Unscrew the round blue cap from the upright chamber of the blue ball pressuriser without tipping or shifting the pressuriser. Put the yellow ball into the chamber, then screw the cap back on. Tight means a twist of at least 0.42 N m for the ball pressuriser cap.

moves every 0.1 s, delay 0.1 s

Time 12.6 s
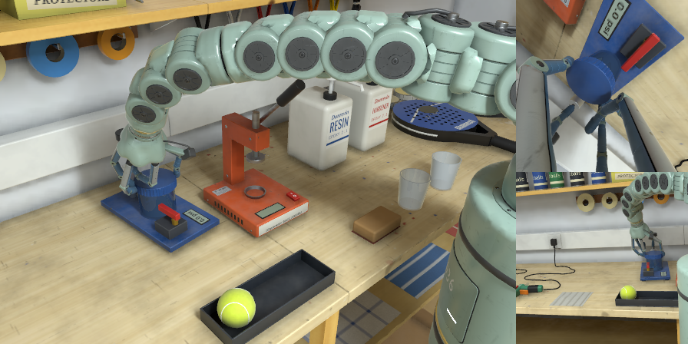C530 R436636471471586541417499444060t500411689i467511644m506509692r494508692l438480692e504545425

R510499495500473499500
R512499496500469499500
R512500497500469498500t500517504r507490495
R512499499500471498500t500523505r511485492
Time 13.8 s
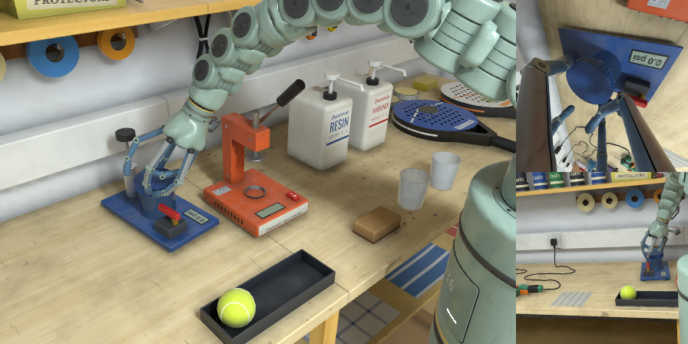C530 R445635467450587496506499400061t500411690i467511644m506509692r494508692l438480692e521536449

hold
Rt500507502m492489495r502497498
Rt500498502m505507500r494509500
Rt500500503m506509500r495507499
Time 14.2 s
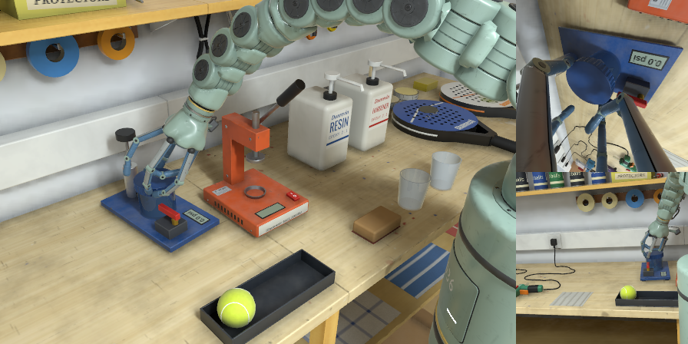C530 R445635467450587497506499400062t500410690i467511644m506509692r494509692l438480692e521536449

Rt500500503m506508499r495507499
Rt500494500m502503500r498503500
Rt500488497m498498501r500500501
Rt500487496m497496501r501498501
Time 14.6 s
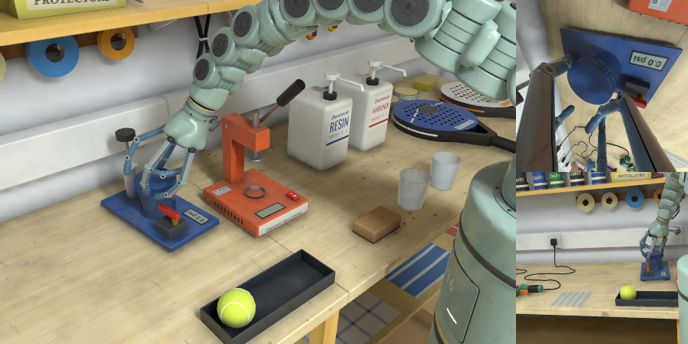C530 R445635468450587497506500400078t500405692i467511644m512517692r488517691l438480692e521535449

Rt500493498m498497500
Rt500499500
Rt500502501m500501499r500499499
Rt500502501
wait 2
R497500497500508500500
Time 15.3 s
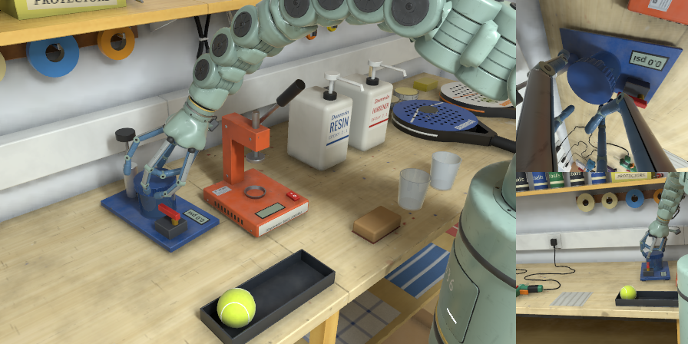C530 R445635468450587497506500400079t500398690i467511644m510514692r490514691l438480692e521536449

R494501495500516500500
R491500495500522500500
R490500498500525500500
R489500499500527500500
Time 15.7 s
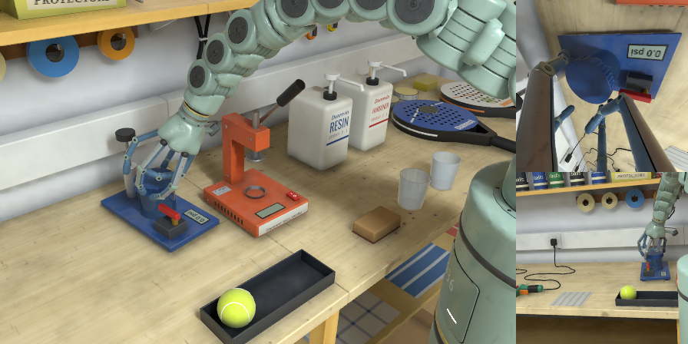C530 R443635467451587509482500402079t500398690i467511644m510514692r490514691l438480692e517534440

R489500498500528500500
R489500500500528500500
R488500502500530500500
R486499505500533501500
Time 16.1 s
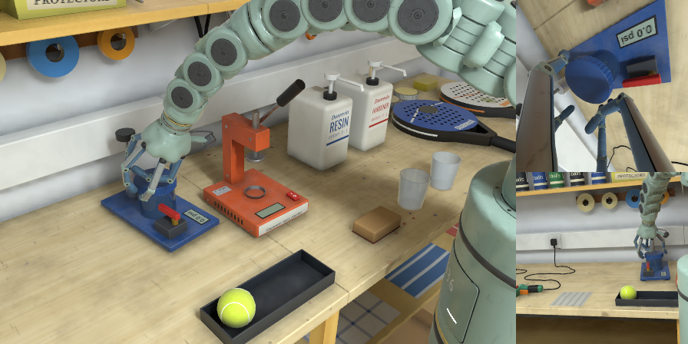C530 R439635468458587525450500414079t500398690i467511644m510514692r490514691l438480692e512536432

R487499506501533501500e476525477
R492500507501528501500
R496500507501520500500
R500500505501510500500
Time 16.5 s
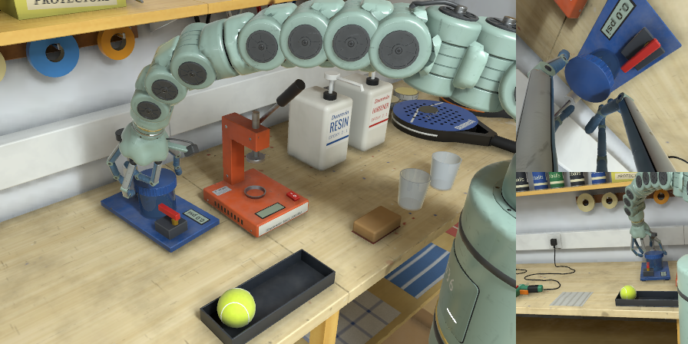C530 R435635471472587540418500443079t500398690i467511644m510514692r490514691l438480692e503546424

R500501500
hold
hold
hold
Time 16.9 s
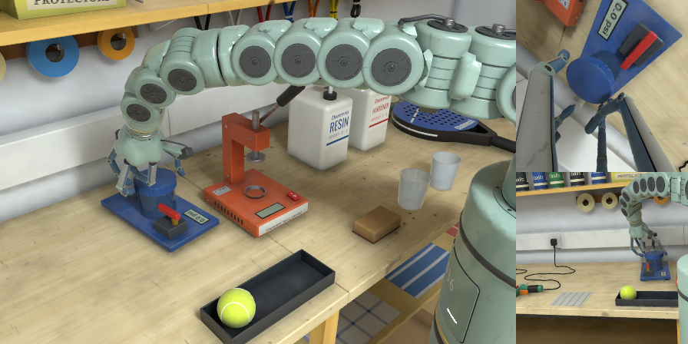C530 R435635472476587543413500451079t500398690i467511644m510514692r490514691l438480692e501549423

Rt500508501m496494500r504494500
Rt500512501m491488497r508488497
Rt500513501m491488497r509488497
Rt500515500m493490496r509487495
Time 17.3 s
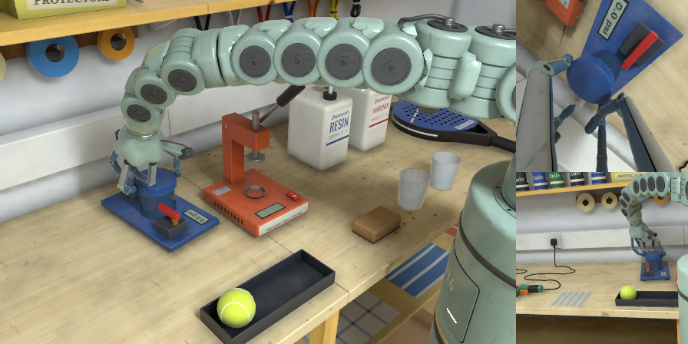C530 R435635472476587543413500451063t500407691i467511644m506508691r494508691l438480692e501549423

Rt500518501m490486493r510486494
R501500501500501500500t500523502m488484492r511484492
Rt500531503m488484491r512484491
Rt500534503
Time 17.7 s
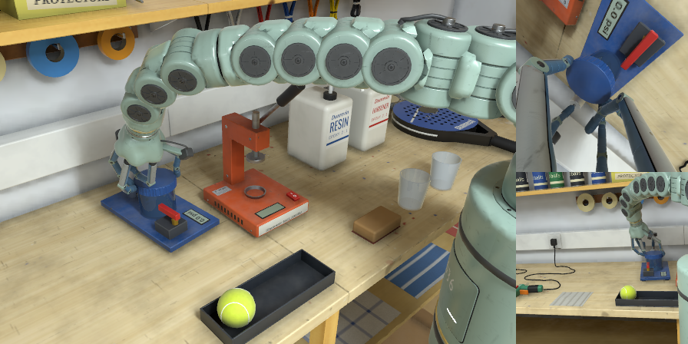C530 R435635472475587543413500451060t500409689i467511644m505507691r494508692l438480692e501549423

hold
Rt500534503
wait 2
R502500498500494500500
R504500497500487500500
R507500495500479499500
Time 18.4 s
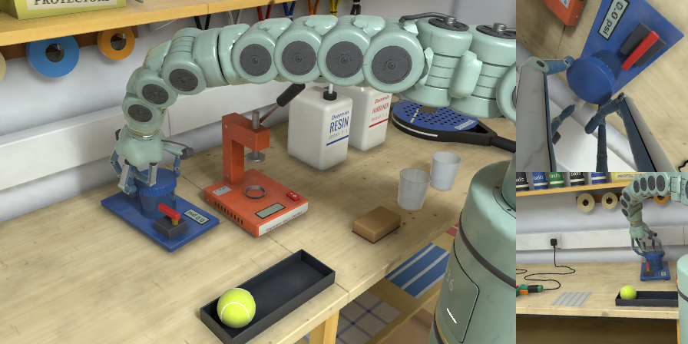C530 R435635472474587543414500448060t500411689i467511644m506508691r494508692l438480692e502547424

R509500494500473499500
R511500495500470499500
R512500496499469499500
R511499498499471499500
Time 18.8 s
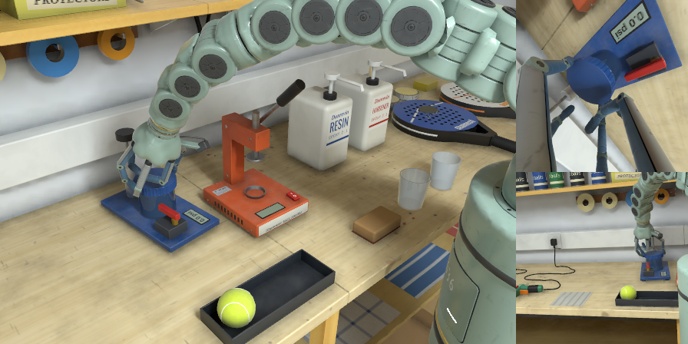C530 R438635469458586529443500418061t500411689i467511644m506508691r494509692l438480692e512536432

R511499499500473499500
R511500500500473499500
R511500501500472499500
R511499502500474499500
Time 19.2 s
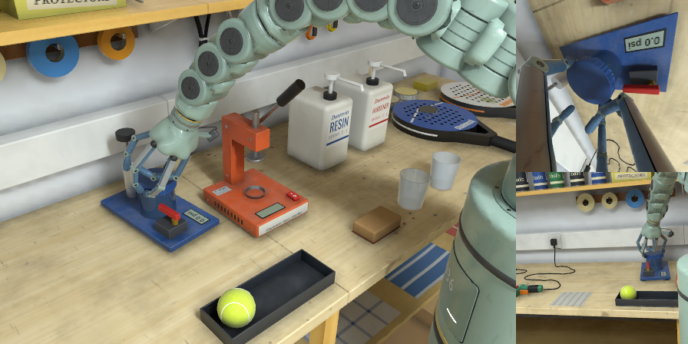C530 R442635468451586513475500403061t500411689i467511644m506508691r494509692l438480692e517534440

R509499502500479499500
R506498501500487500500
R503496501500495500500
R502496500
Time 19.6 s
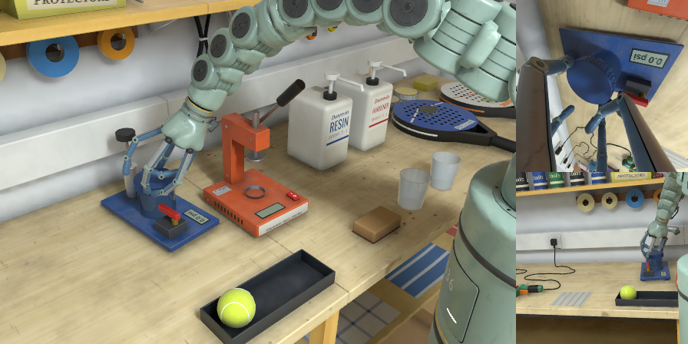C530 R445635467450586497505500400061t500411689i467511644m506508691r494509692l438480692e521536448

hold
hold
R499490500500501500500
R500480498500503500500
